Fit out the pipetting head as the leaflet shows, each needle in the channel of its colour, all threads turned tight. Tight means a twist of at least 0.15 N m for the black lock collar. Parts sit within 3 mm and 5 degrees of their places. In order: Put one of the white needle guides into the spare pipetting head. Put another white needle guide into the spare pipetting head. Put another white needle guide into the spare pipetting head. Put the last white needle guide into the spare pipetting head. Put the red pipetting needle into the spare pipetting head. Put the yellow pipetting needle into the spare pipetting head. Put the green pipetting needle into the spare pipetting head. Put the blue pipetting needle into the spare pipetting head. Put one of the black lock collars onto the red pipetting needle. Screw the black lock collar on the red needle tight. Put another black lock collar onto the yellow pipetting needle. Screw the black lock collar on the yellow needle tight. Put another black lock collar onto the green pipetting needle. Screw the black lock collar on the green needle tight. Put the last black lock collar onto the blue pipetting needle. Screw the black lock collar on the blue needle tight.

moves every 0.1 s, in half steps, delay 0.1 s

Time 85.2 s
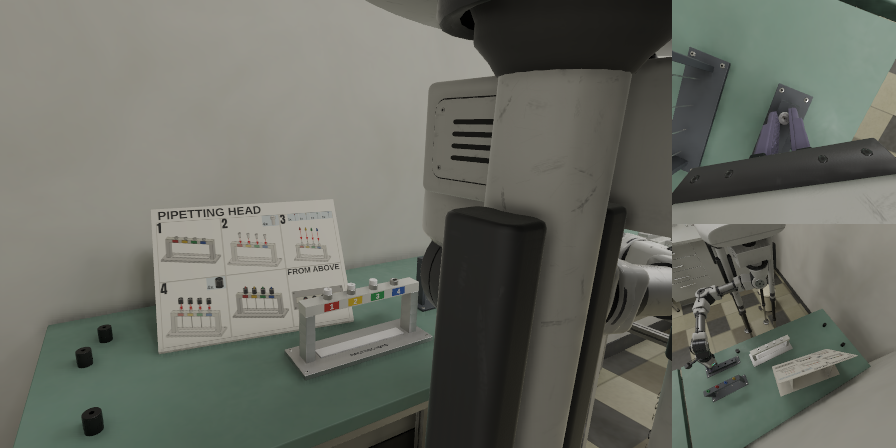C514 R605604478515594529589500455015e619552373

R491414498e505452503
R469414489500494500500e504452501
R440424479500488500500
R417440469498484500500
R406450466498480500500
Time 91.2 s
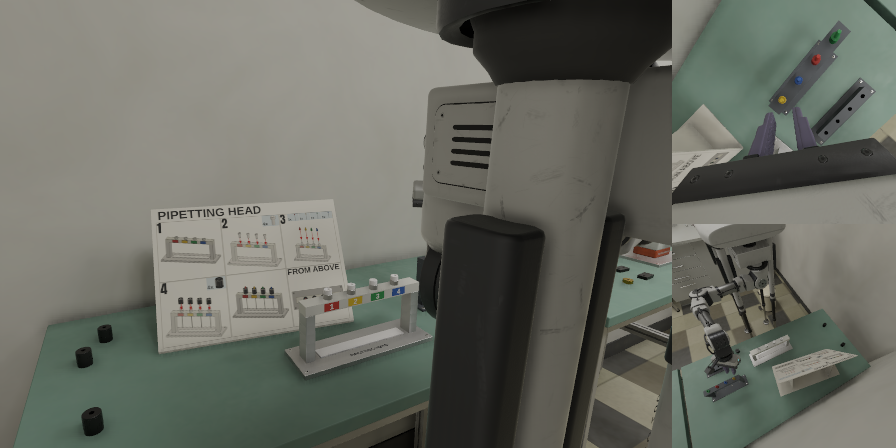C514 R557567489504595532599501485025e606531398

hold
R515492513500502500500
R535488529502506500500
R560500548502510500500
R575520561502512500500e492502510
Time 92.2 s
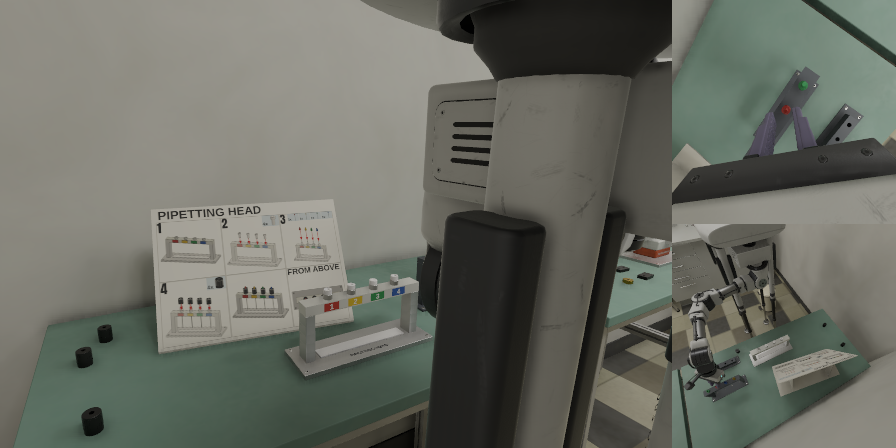C514 R576575504509594533597500475025e604535401

hold
R500500500
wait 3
R500500500500500500475
hold
hold
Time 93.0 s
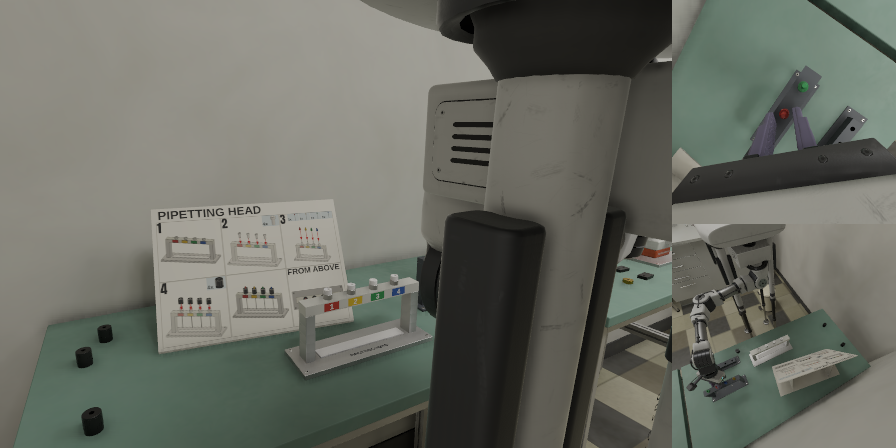C514 R577580504509594533597500475025e604537401

hold
hold
hold
R500486500
R500462500
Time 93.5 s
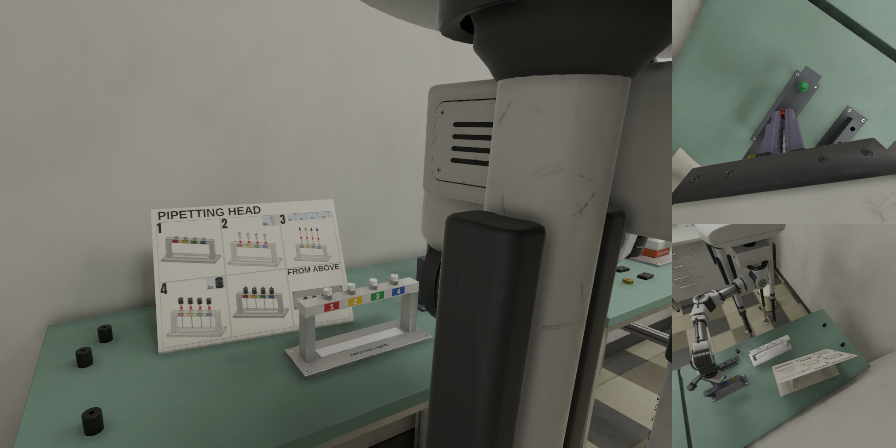C514 R577580504509594533597500475005e604537401

R500430500
R498406498e490446508
R498388498e486436509
R498382498e483434506
R498390500e479442509
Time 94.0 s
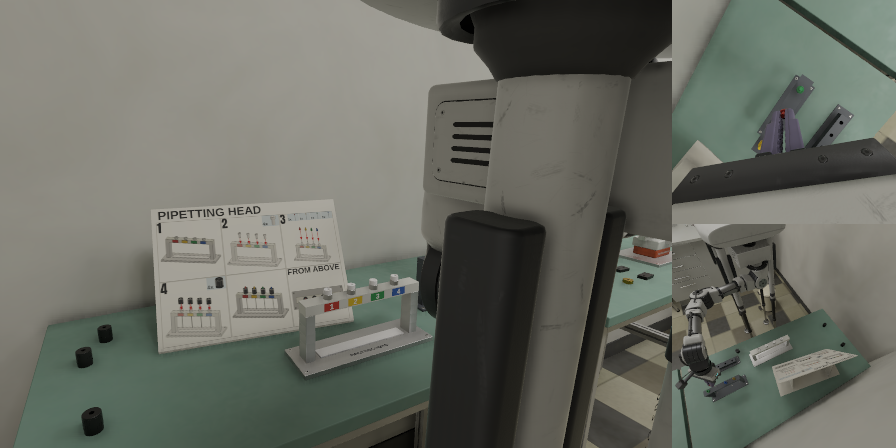C514 R577561504509594533597499475005e602528402

R498408498e481452506
R487432487500496500500e490464500
R466452469500492500500e504478489
R444468449500486500500e514488480
R424478433500482500500e519490475
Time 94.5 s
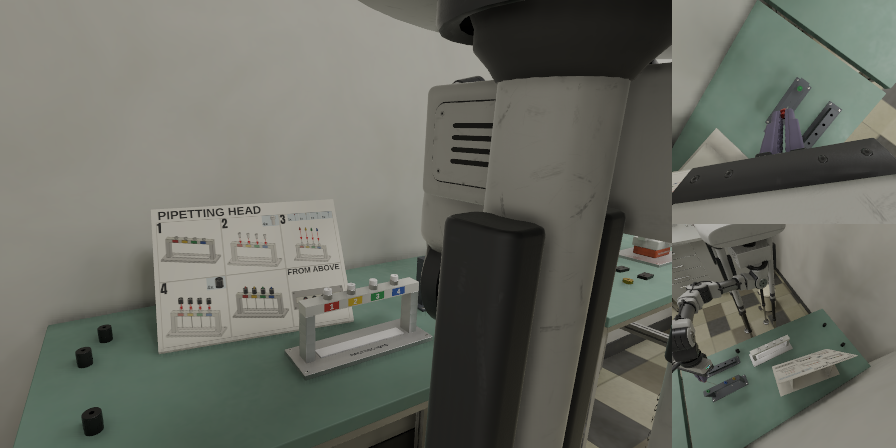C514 R574540502508594534597500477005e599517403

R413488423498478500500
R410492420498478500500
R410496418498478500500e511502487
R410498418498478500500e508498490
R410498418498478500500e503496495
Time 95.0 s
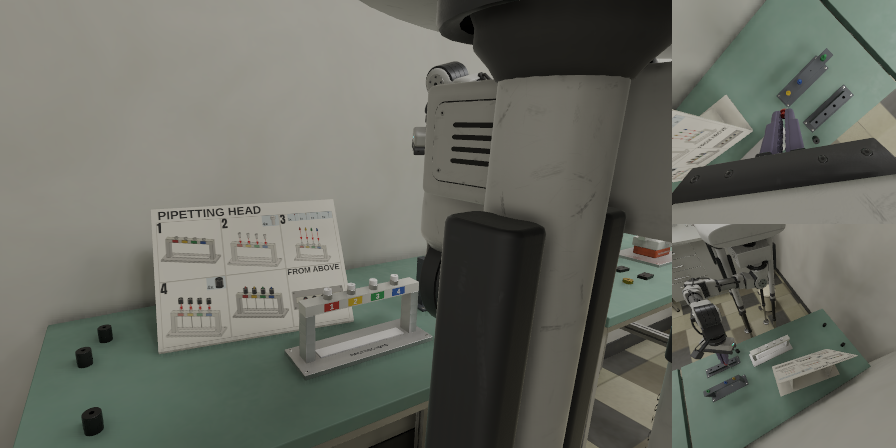C514 R552536483502594535600499495005e603516397

R410502420498478500500e500498500
R408504420498478502500e495498505
R408506418498478502500e490498510
R408506418498478500500e485496516
R408508418498478500500e480494521
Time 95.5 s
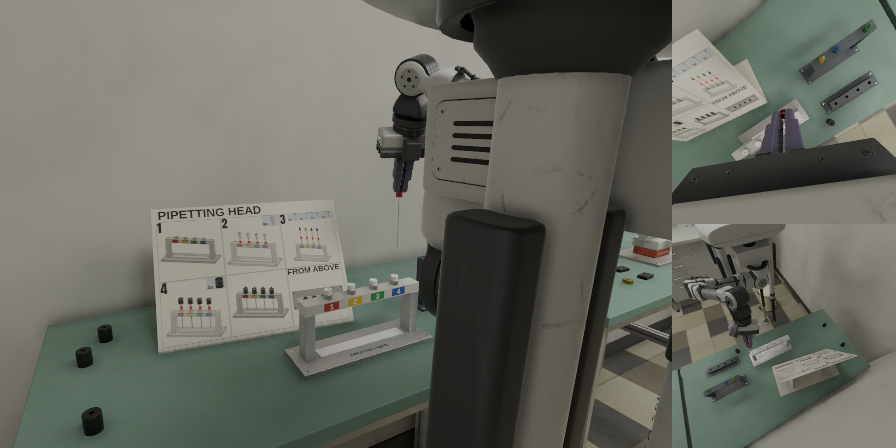C514 R529536462495594534599500514005e603515397

R410510420498478500500e473492527
R410512420498478500500e472490529
R410516420498478500500e466490532
R413522421500480502500e460490533
R426526435500482502500e464496531
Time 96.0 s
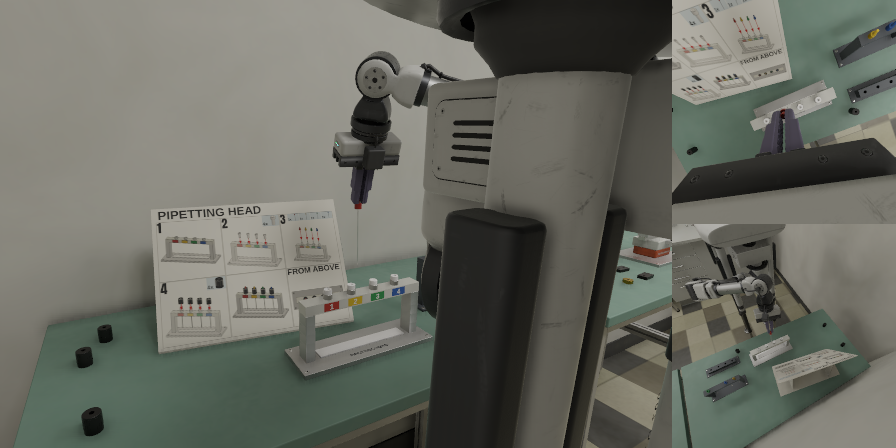C514 R507539441489594532595500532005e596512404

R449528454498486500500e473500525
R470524474498492500500
hold
R497504497
hold
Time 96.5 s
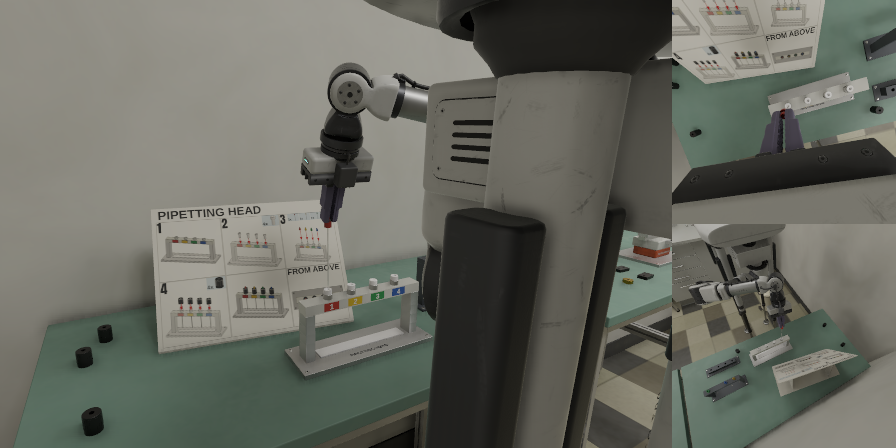C514 R494544431486594531591500542005e590512409

hold
R500502502
R500506502
R500510502
R500512502
R500512502
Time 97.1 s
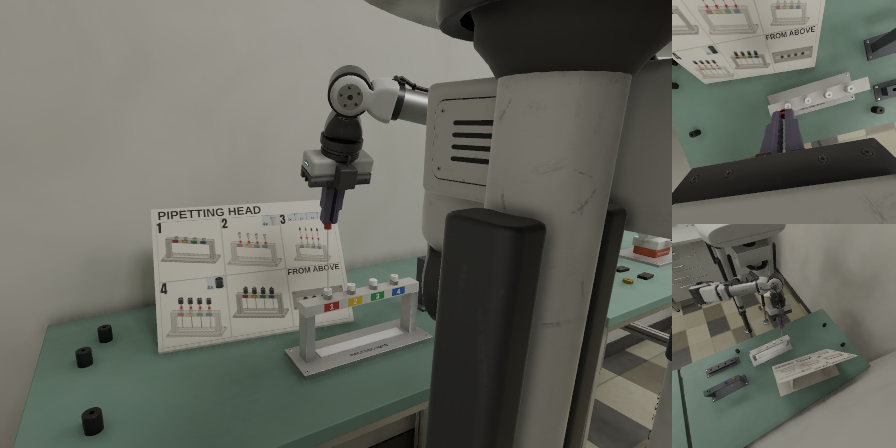C514 R495545431486594531591500541005e590512409

R500512500
R500512500
R500512500
R500508500
R500504500
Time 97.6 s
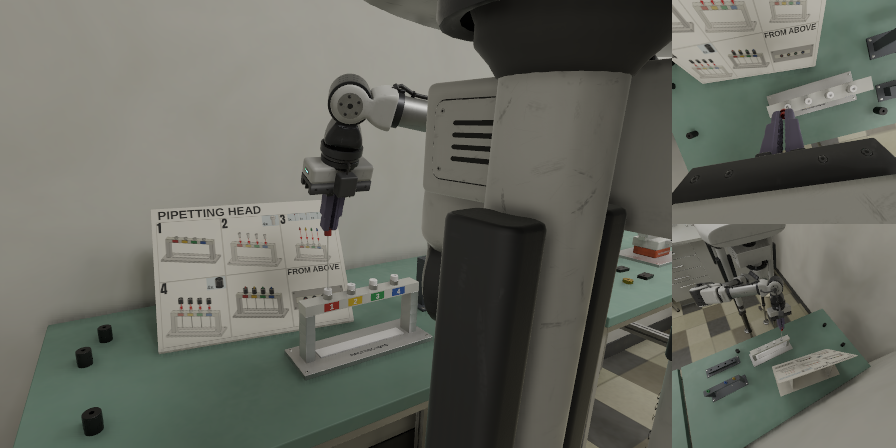C514 R495548431486594531591500541005e591514410

hold
hold
hold
R500518500
R500536500e506512499
